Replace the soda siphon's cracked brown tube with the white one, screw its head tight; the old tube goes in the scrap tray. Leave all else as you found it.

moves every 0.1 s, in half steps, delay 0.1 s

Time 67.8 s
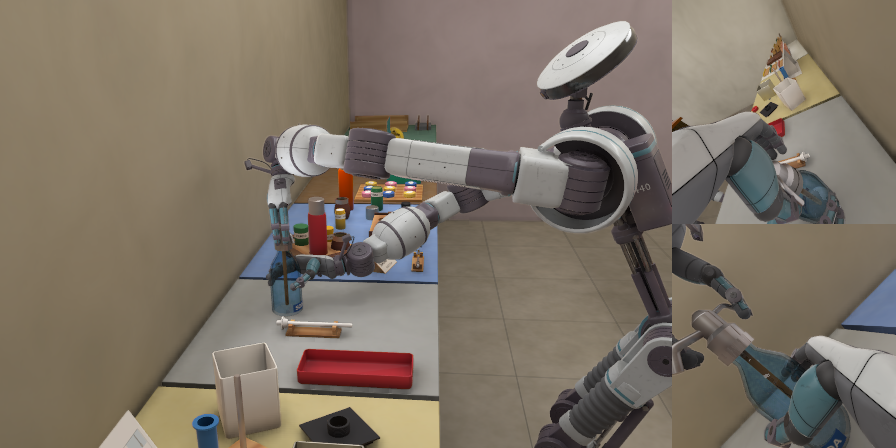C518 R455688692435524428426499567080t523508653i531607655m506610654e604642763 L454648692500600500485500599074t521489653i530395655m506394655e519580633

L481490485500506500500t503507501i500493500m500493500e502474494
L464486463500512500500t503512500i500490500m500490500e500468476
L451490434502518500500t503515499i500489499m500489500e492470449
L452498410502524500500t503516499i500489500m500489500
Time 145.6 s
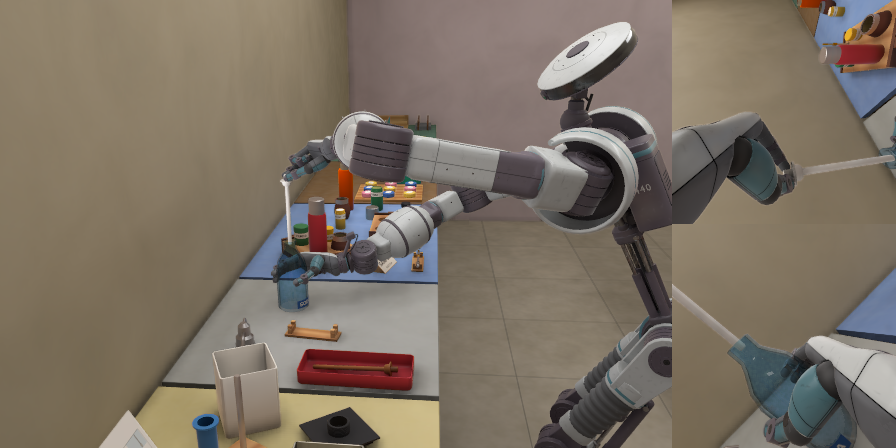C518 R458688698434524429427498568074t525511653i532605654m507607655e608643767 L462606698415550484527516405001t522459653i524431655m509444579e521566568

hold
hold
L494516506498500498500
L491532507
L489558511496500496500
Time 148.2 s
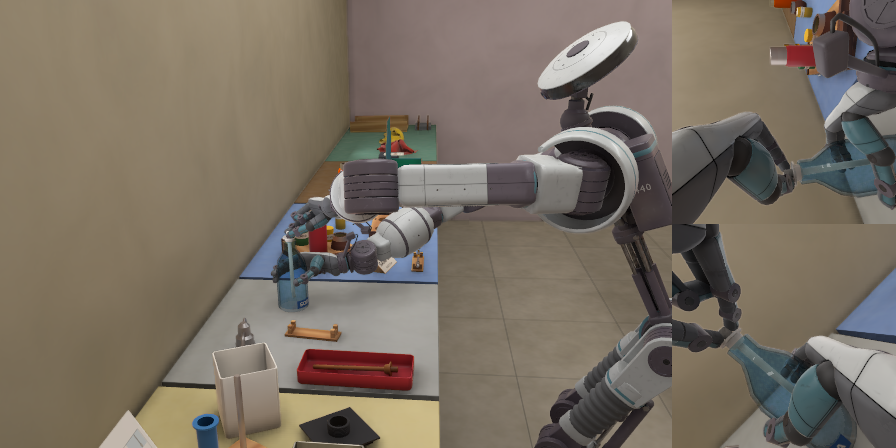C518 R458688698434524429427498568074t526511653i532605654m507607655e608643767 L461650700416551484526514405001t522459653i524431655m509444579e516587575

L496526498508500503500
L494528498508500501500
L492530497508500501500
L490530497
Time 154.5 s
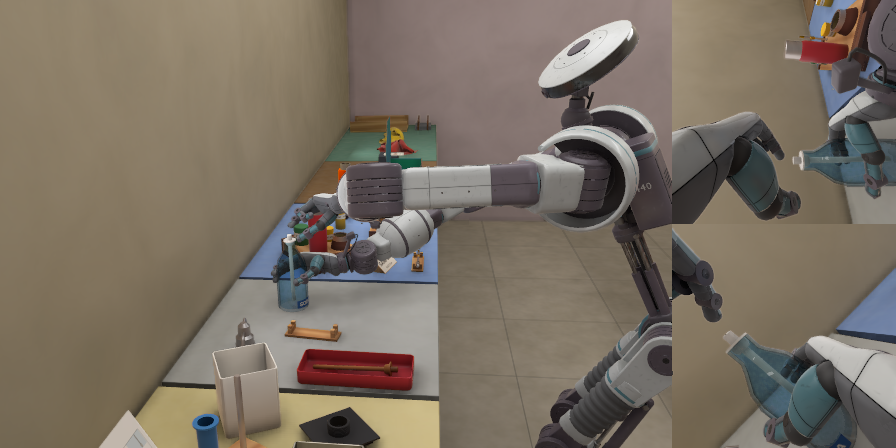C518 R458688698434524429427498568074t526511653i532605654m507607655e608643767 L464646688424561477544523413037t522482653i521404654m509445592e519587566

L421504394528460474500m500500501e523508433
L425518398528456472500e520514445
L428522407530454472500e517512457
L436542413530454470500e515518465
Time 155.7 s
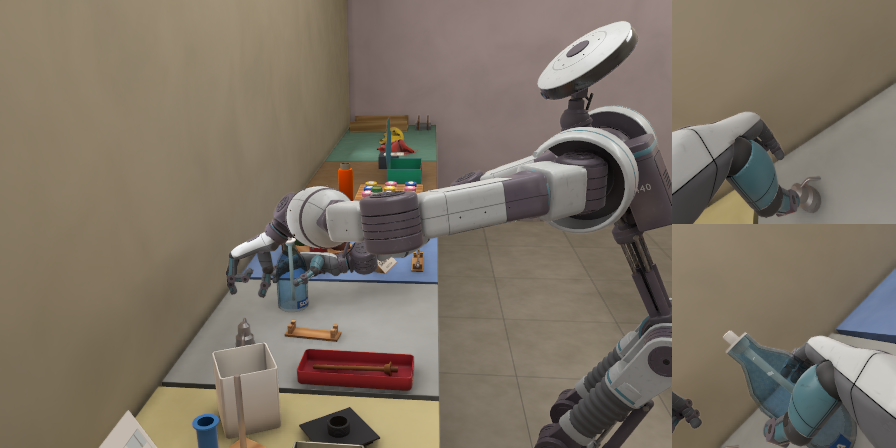C518 R458688698434524429427498568074t526511653i532605654m507607655e608642767 L434673641493600493600507500036t521481653i521404654m509445593e525597549

L478538472515480487500
L485522483509486493500
L492512493
hold
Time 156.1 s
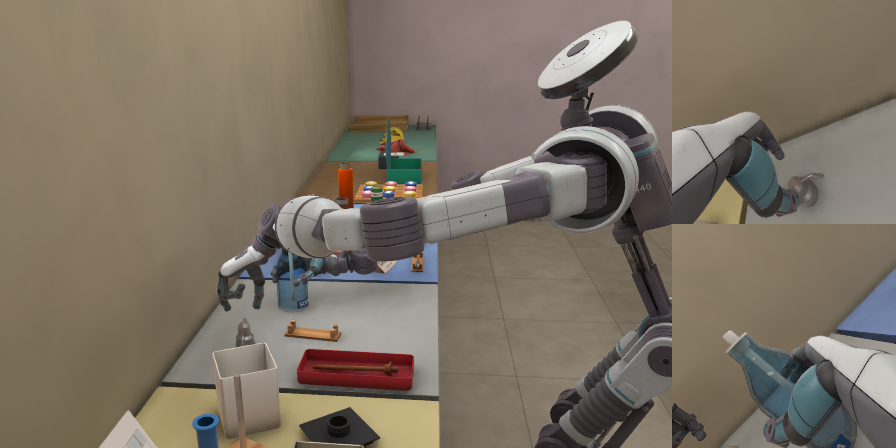C518 R458688698434524429427498568074t526511653i532605654m507607655e608643767 L432679637500600500599500512036t521481653i521404654m509445593e526600549

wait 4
L498504502
hold
hold
hold
Lt500501500i500498501m500500501
Lt500508501i501490502m499499514
Lt500519501i501479501m498487538
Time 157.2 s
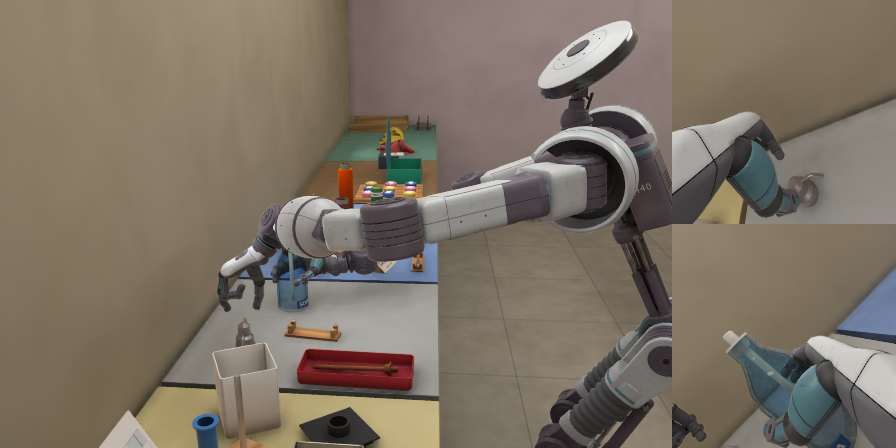C518 R458688698434524429427498568074t526511653i532605654m507607655e608643767 L432678637500600500599500511037t521481654i521402655m509446594e526600549

Lt500528499i504474499m497452556
Lt500525497i506478497m498429545
Li507487497m499438521
Li505495499m500471502
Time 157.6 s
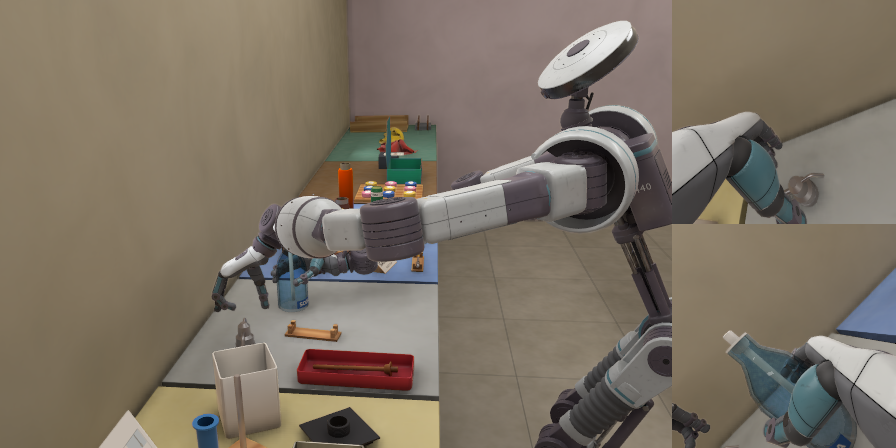C518 R458688698434524429427498568074t526511653i532605654m507607655e608643767 L432678637500600500599500511107t521510653i526374654m505390654e526600549

Lm500489499
hold
hold
hold
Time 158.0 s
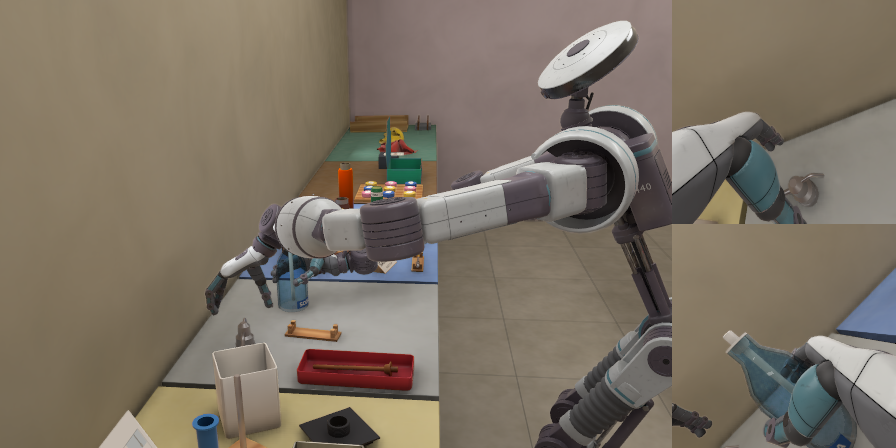C518 R458688698434524429427498568074t526511653i532605654m507607655e608643767 L432678637500600500599500511119t521513652i530371654m505370654e526600549

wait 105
L498516502t500492502i500503501m500503501
L500532500t500488502i500506501m500507501
L500556500500502498500t500486501i500509500m500510500
L500570500t500487500i500509500m500511500e497518508
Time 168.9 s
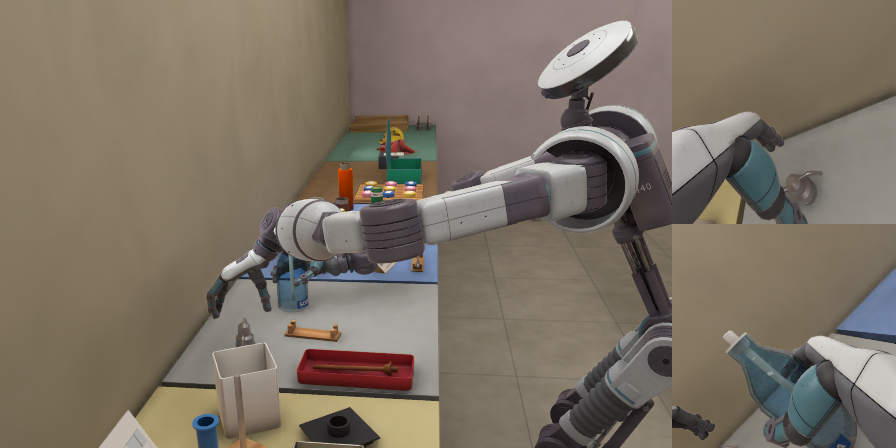C518 R458688698434524429427498568074t526511653i532605654m507607655e608643767 L432683637500600500599500511104t521502654i530378656m505377655e526602549

L500576502t500490500m500511500e495520514
L498568502t500490500i500506499m500511500e497520512
L498560502t500490500i500508500m500511500e499522508
L498554500t500489500i500510500m500511500e497518510
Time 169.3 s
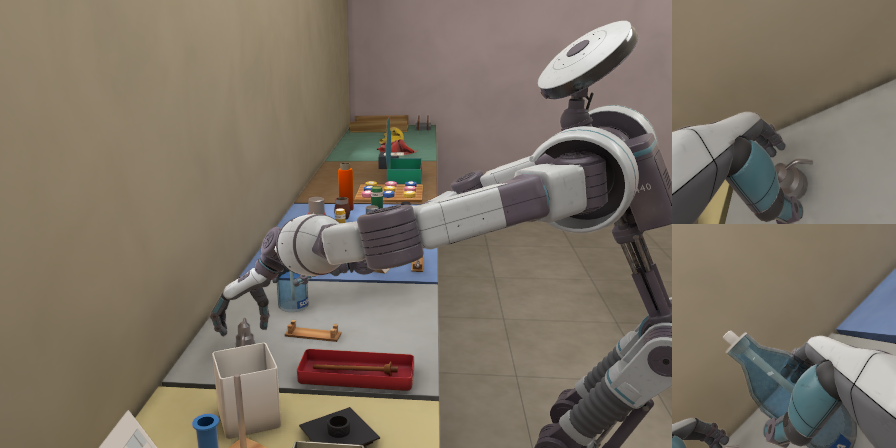C518 R458688698434524429427498568074t526511653i532605654m507607655e608643767 L432697637501600500599499511080t521489653i530388655m505391655e525606552

L498540502t500489500i500510500m500511500
L496526502t500491500i500510500m500511500
L498514502t500492500i500511500m500511500
L498508500t500492500i500511500m500511500
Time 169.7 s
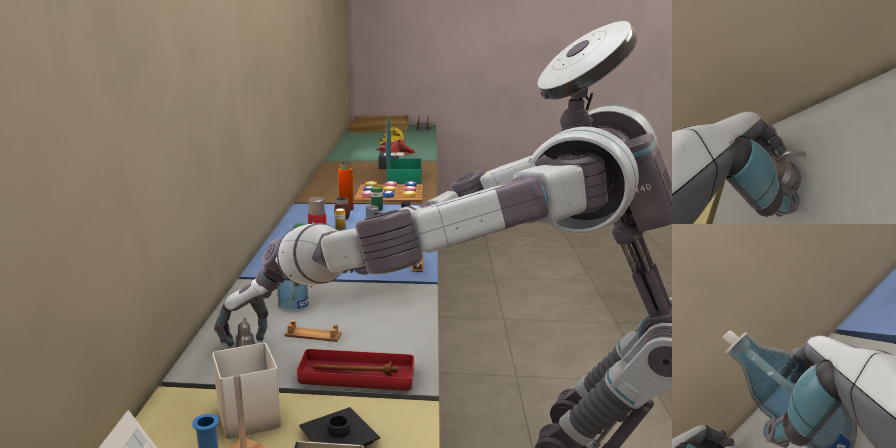C518 R458688698434524429427498568074t526511653i532605654m507607655e608643767 L432702637501600500599499511055t521478653i530401655m506404655e524608553

Lt500492500i500511500m500511500
Lt500491500i500511500m500511500
Lt500492500i500511500m500500499
Lt500495499i500504499m500503499
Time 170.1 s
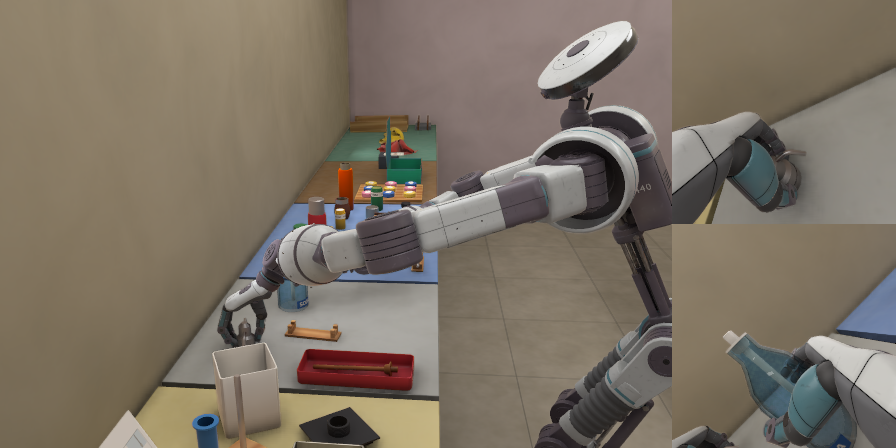C518 R458688698434524429427498568074t526511653i532605654m507607655e608643767 L433702637500600500599500510038t522472654i530414655m505413655e524608553

Lt501480495i500510497m501508497
Lt503474492i500514495m501511497
hold
Lt502473492i500517495m500514496
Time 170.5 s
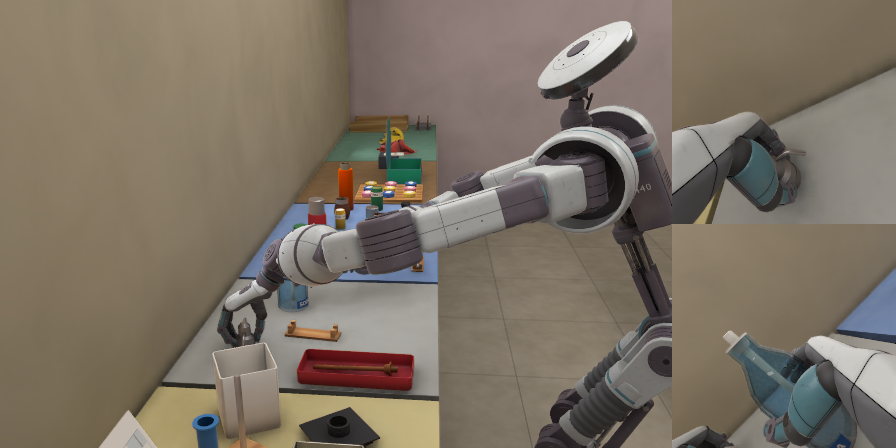C518 R458688698434524429427498568074t526511653i532605654m507607655e608643767 L433702637500600500599500511036t522469653i530415654m506412655e524608553

hold
hold
L496492502
L496474502
L498446506t502471491i499517495m501514496
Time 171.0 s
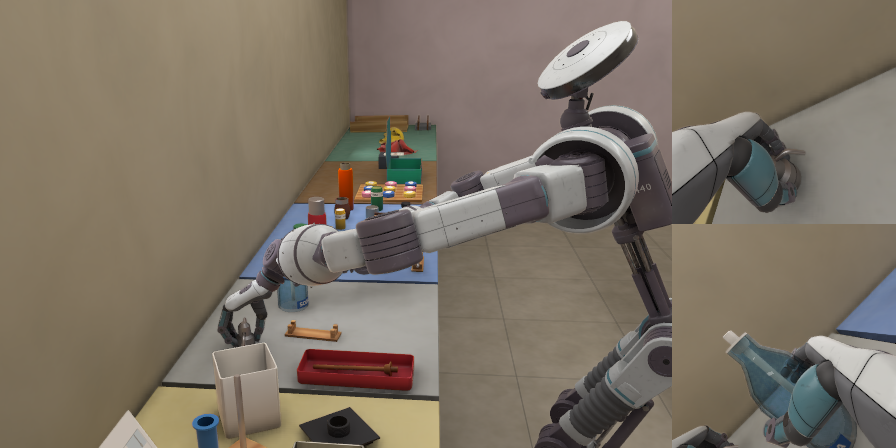C518 R458688698434524429427498568074t526511653i532605654m507607655e608643767 L433701637500600500599500510035t522470653i530416654m505413655e525607552

L501424510t502467489i499520494m501515495
L506406523t503463487i499522493m501516494e501462492
L510396535t503462486i499524492m501517494e498458498
L515392547e493458510
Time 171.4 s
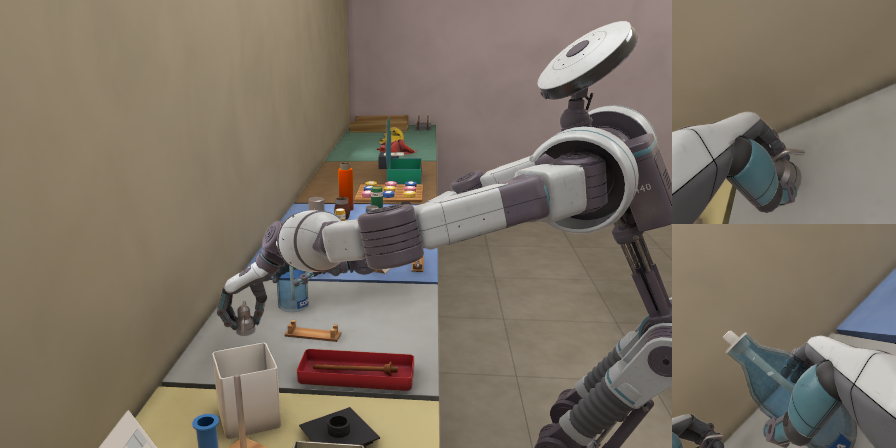C518 R458688698434524429427498568074t526511653i532605654m507607655e608643767 L434685640500600500599500511035t522469653i530416654m505413655e525601551

L518392553t503463487i499523493e491462515
L518390557e488460523
L520390558t503465488i500522493e488460525
L520396562500502500500t503466489i500521494m501516495e488462529
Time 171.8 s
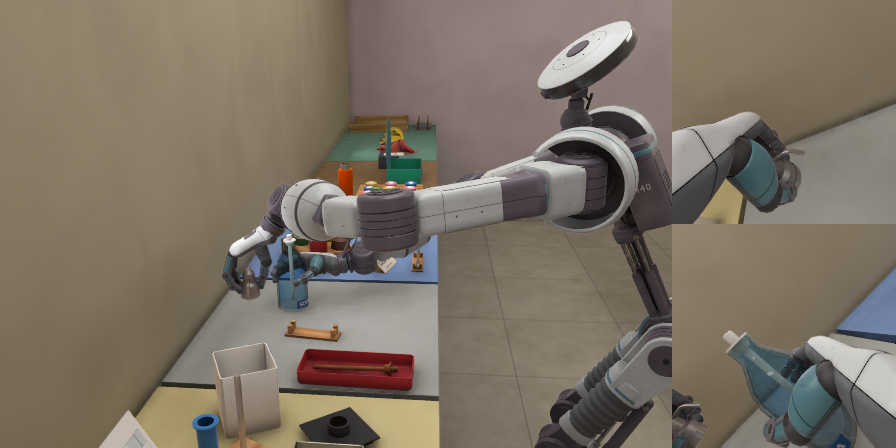C518 R458688698434524429427498568074t526511653i532605654m507607655e608643767 L438663650500600500599500511034t522469653i530416654m505413655e523593554

L523408568t502467489i499520494e485466539
L527424576t502468490m501515495e483470549
L530442582t502469491i499519495e482472555
L532464584t502470491i500518495e482482559
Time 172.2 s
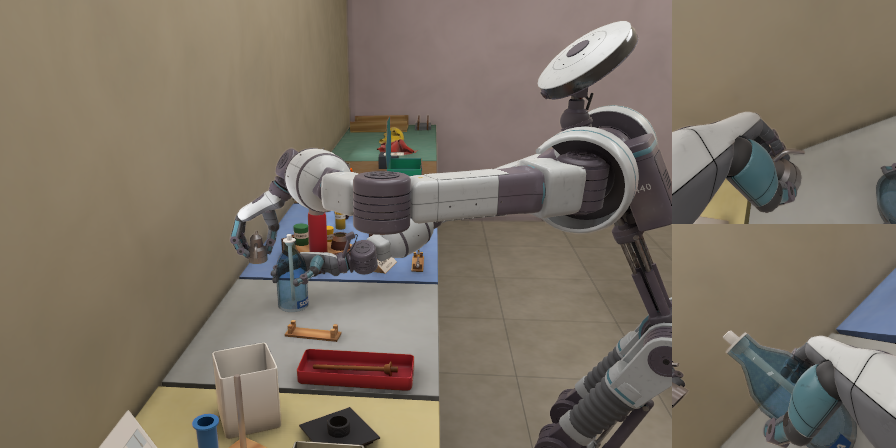C518 R458688698434524429427498568074t526511653i532605654m507607655e608643767 L444644664500600501600500510035t522469653i530416654m505413655e520587563

L530476584e481486565
L530490584t502471491i499517495m501514495e483492565
L530496584e485492565
L530502582e485494569
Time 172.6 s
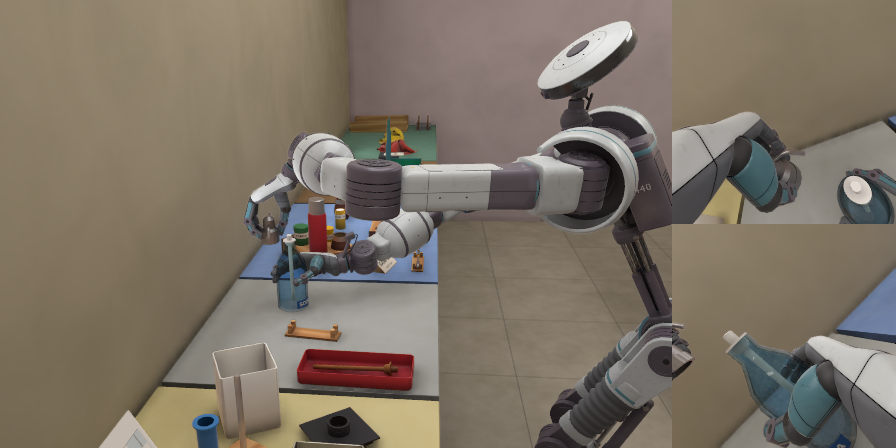C518 R458688698434524429426498568074t526511653i532605654m507607655e608643767 L451640680500600500600500510035t522470653i530416654m505413655e517585576

L530504580e487498567
L527502572t502470491e492496558
L522500560
L513502539
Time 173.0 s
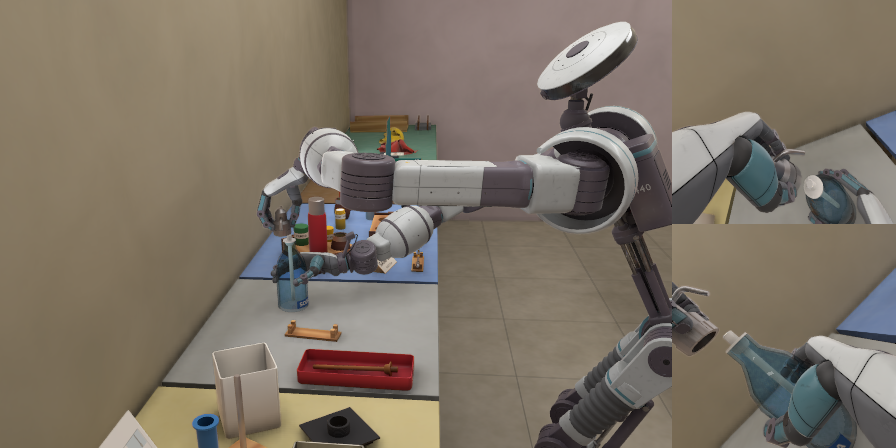C518 R458688698434524429426498568074t526511653i532605654m507607655e608642766 L457639696500600500600500510035t522470653i530416654m505413655e515584587

L508506525
hold
L498502504
hold
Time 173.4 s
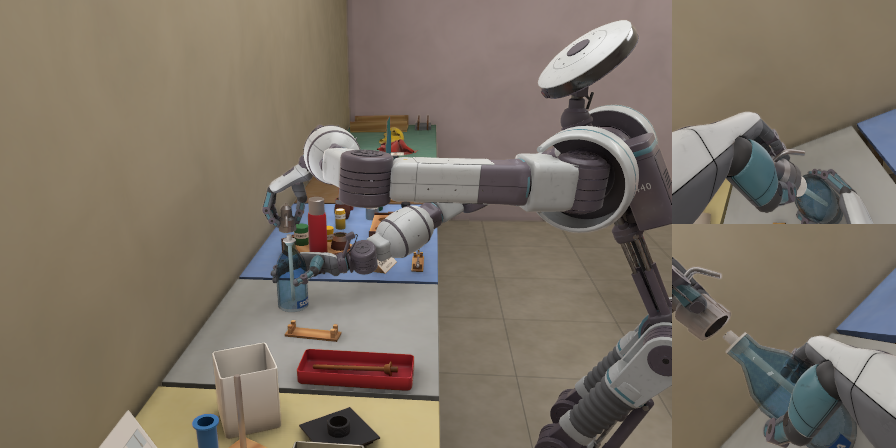C518 R458688698434524429426498568074t526511653i532605654m507607655e608643766 L459640700500600500600500510035t522470653i530416654m505413655e514584590

L496502502
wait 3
L498512504494502496500
L498520506493502489500
L494528506493500483500
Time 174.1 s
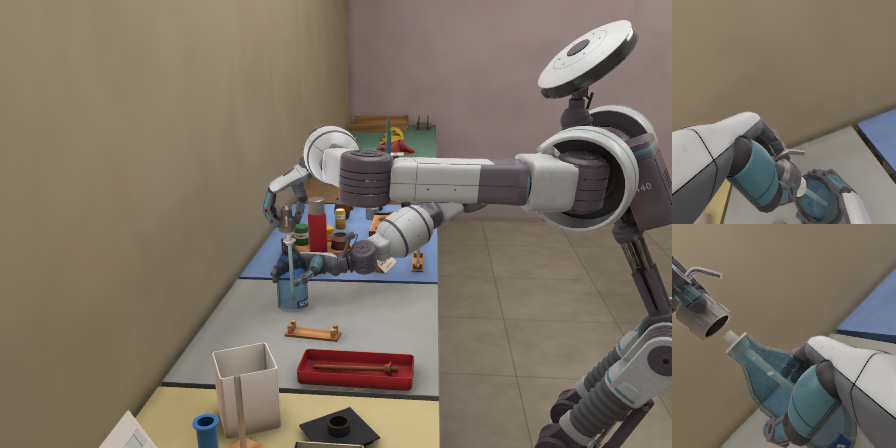C518 R458688698434524429427498568074t526511653i532605654m507607655e608643766 L459641700502600498600498509035t522470653i530416654m505413655e514585592

L488528503497500484500
L488526499499500488500
L490522499501500492500
L492514499
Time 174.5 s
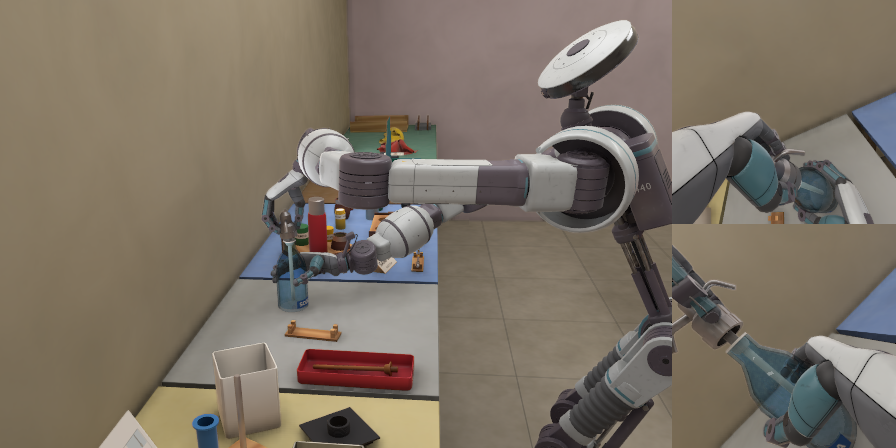C518 R458688698434524429427498568074t526511653i532605654m507607655e608642766 L458646700512599497599489509035t522470653i530416654m505413655e514587594

L496512502
L498508502
L498508502
L500506500
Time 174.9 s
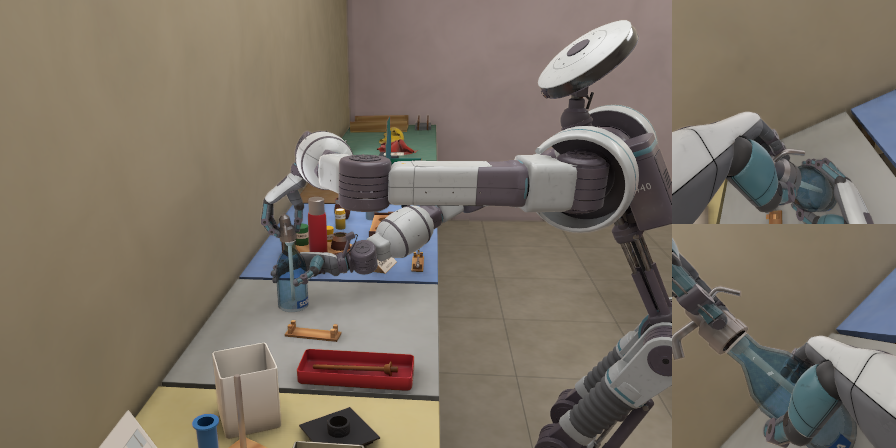C518 R458688698434524429426498568074t526511653i532605654m507607655e608643766 L458648701513599497599488509035t522470653i530416654m505413655e514588595

L504504500
L506504502500500502500
L504502502500500504500
L504504502497500508500m501515495e500492498
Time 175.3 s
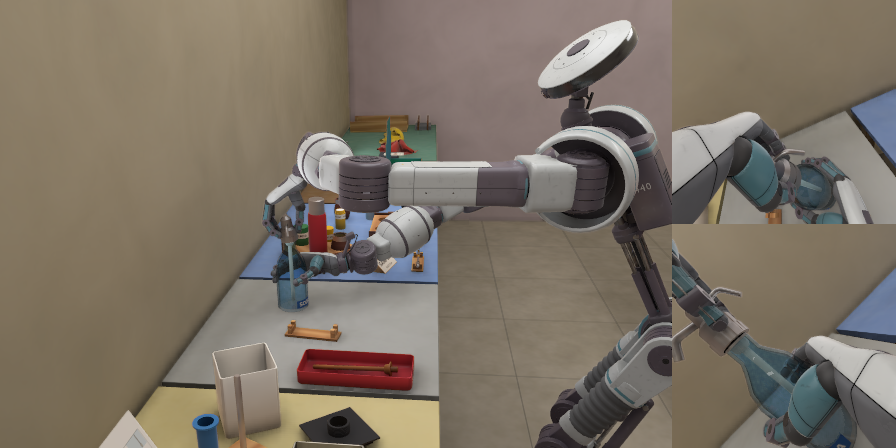C518 R458688698434524429427498568074t526511653i532605654m507607655e608643767 L459648701511599497599489509035t522469653i530416654m505413655e514588594

L506506502497500512500e500492498
L504508502497500514500
L502508502499500514500
L498508502499500510500
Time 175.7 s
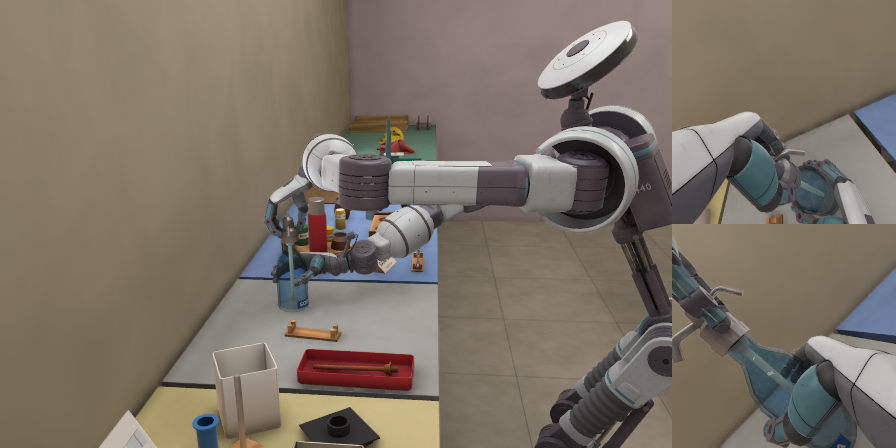C518 R458688698434524429427498568074t526511653i532605654m507607655e608643767 L460649701503600496600498509035t522470653i530416654m505413655e514587593

L494508502500500506500
L494510500
L498508502
hold
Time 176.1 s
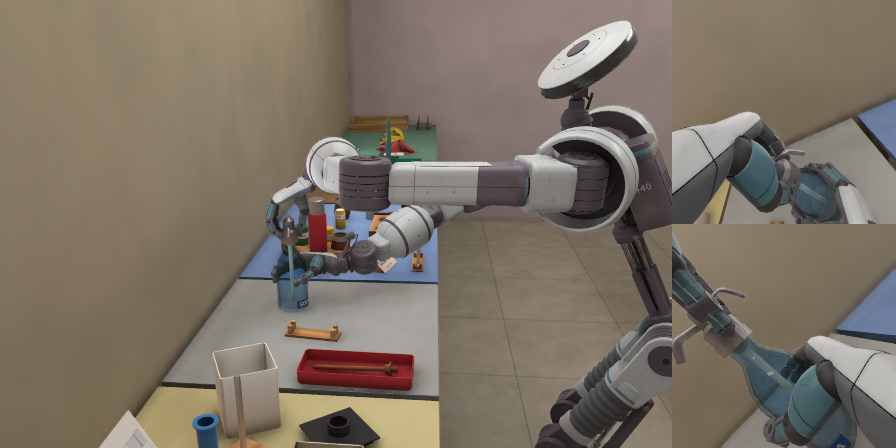C518 R458688698434524429427498568074t526511653i532605654m507607655e608643767 L460650701498600495600502509035t522470653i530416654m505413655e514588593

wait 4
Lt501485496i500509498m501508497
Lt500501500i500501500m500501500
Li500499500m500499500
L498502502
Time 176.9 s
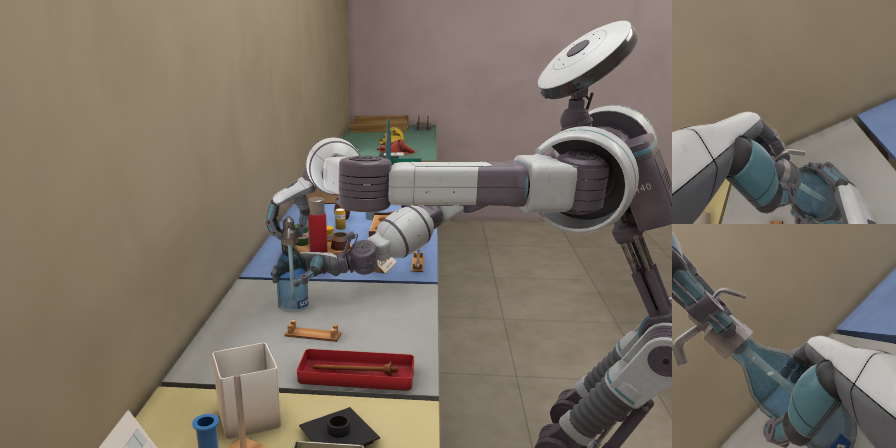C518 R458688698434524429427498568074t526511653i532605654m507607655e608643767 L460650701498600495600502509039t522472653i530414655m505412656e514588593

L498500502t500500499i500499500m500499500
L496498500t500501500
L496490496504502498500t500505500i500496500m500496500
L497480492508502497500t500508500i499491499m500493498
L495472492t500509500i499487499m500490498
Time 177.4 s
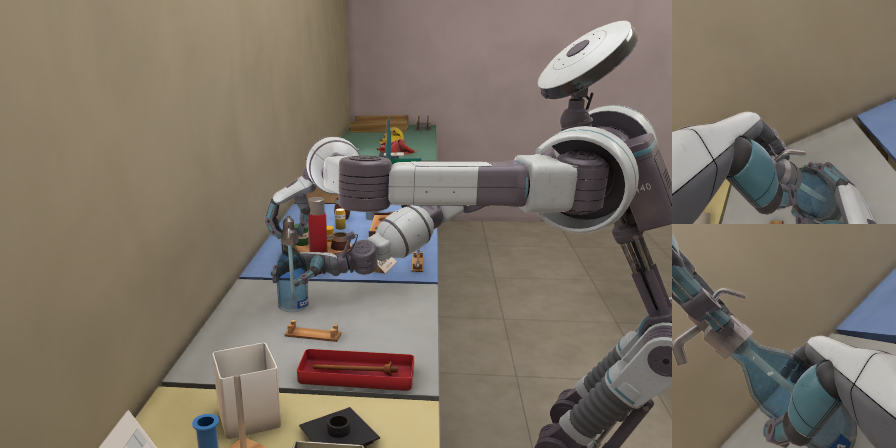C518 R458688698434524429427498568074t526511653i532605654m507607655e608643767 L460648700499600497600501509044t522474653i530411655m505409656e514588591

L492474493t500510500i500487500m500490499e501486490
L489482485500502498500t500510500i500490500m501491500e503482480
L480494469t500511500i500491500m501491500
L455498451500504500500t500511500i500491500m500490500
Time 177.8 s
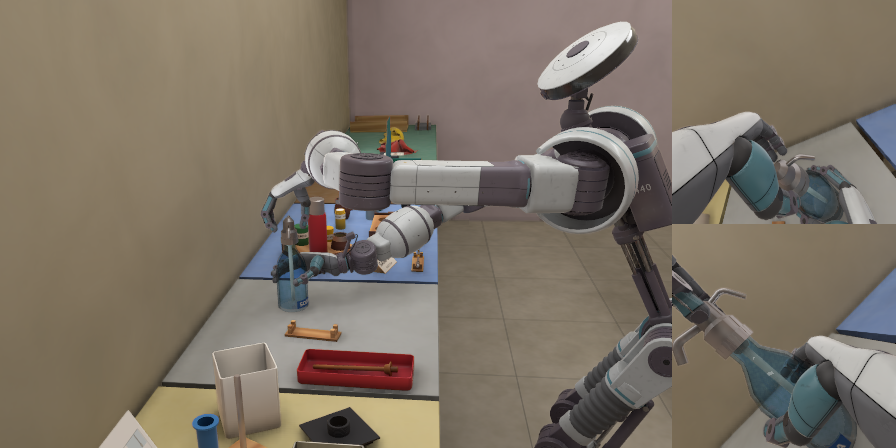C518 R458688698434524429426498568074t526511653i532605654m507607655e608642767 L460643698500600499600500508070t522486653i530396654m506397654e515585587

L436508443500506500500t500511500i500490500m500489500
L415506460500508500500t500511500i500489500m500489500
L405506485500508498500t500511500i500489500m500489500e497504512
L409506518500506500500t500508500m500492500e493502544
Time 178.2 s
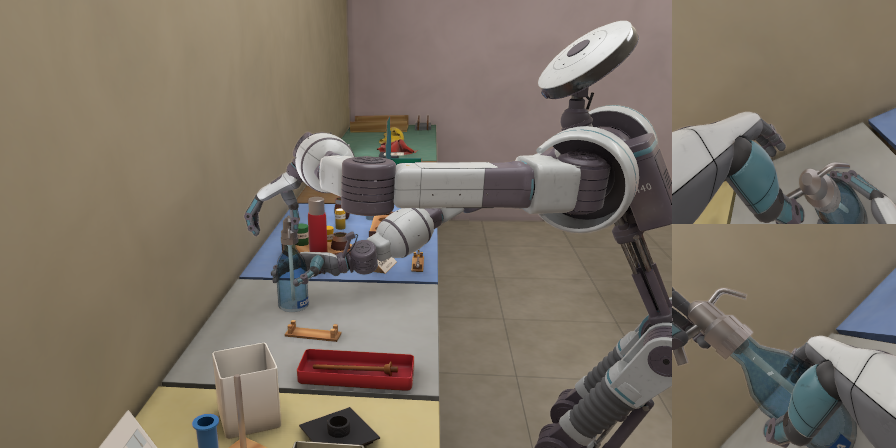C518 R458688697434524429427498568074t526511653i532605654m507607655e608643766 L447643689500600499600500503100t522503653i530383654m506383654e515587583

L421506543500506500500e494500560
L445506566500506502500e495502574
L468504578502506502500t501494502e494502578
L500504582502506502500t503492502e497502566
